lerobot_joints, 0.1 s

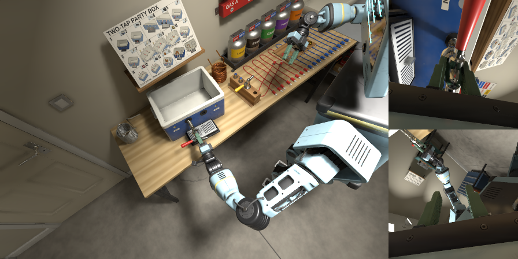R joints 97 73 -85 117 -33 58 61, 366 -185 341, -11 89 -44, -63 -40 -66, 42. L joints 39 69 -61 91 -117 -30 93, 540 394 157, 91 -42 0, -1 -2 100, 23. Torso joints 497. Base. Camera 150 642 1079, 41 -26 -87, -74 -65 -16
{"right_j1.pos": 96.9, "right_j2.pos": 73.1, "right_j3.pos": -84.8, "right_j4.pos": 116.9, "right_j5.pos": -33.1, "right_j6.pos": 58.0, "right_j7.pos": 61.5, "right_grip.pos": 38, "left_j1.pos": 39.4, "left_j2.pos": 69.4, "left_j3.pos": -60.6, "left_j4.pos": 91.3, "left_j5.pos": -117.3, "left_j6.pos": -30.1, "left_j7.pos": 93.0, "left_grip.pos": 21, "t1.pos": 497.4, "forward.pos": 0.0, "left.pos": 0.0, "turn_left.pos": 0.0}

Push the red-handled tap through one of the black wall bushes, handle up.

{"right_j1.pos": 96.8, "right_j2.pos": 73.2, "right_j3.pos": -84.8, "right_j4.pos": 116.9, "right_j5.pos": -33.1, "right_j6.pos": 58.0, "right_j7.pos": 61.4, "right_grip.pos": 38, "left_j1.pos": 39.3, "left_j2.pos": 69.1, "left_j3.pos": -60.5, "left_j4.pos": 91.2, "left_j5.pos": -117.3, "left_j6.pos": -30.4, "left_j7.pos": 92.8, "left_grip.pos": 0, "t1.pos": 497.6, "forward.pos": -0.2, "left.pos": 0.1, "turn_left.pos": 0.0}
